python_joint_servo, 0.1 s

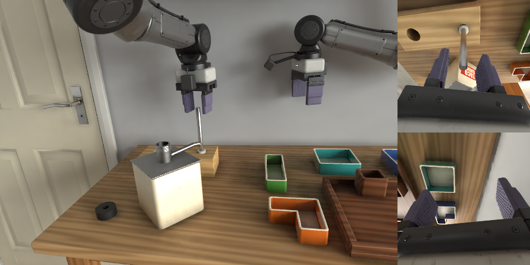R joints -2 13 -31 116 11 -108 -21, 321 -125 183, 0 0 -100, 83 -56 0, 94. L joints 49 33 -82 94 55 -78 -3, 464 145 185, 0 0 -100, -90 -43 0, 44. Torso joints 728. Base. Camera -122 543 361, 78 -53 -33, -58 -81 -8
right.servo_j([-0.030, 0.229, -0.538, 2.029, 0.189, -1.878, -0.362])
right.gripper.move(0.094)
left.servo_j([0.858, 0.573, -1.424, 1.636, 0.954, -1.364, -0.047])
left.gripper.move(0.044)
torso.move(0.728)
base.move(0.000, 0.000, 0.000)

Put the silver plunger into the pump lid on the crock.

left.servo_j([0.836, 0.557, -1.431, 1.590, 0.935, -1.329, -0.064])
left.gripper.move(0.022)
